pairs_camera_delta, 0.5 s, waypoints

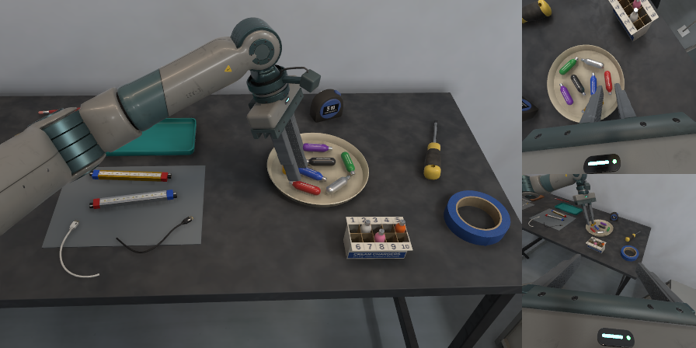R 391 130 481, -33 -18 93, 93 -25 29, 128. L 68 -11 896, 30 76 58, -39 65 -65, 27. Camera 693, 2 -70 -72

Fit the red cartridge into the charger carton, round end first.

R: position x=+0 y=+0 z=+0 rotation rx=+0.0 ry=+0.0 rz=+0.0 | L: position x=+2 y=+26 z=+25 rotation rx=-0.1 ry=+0.3 rz=+0.4
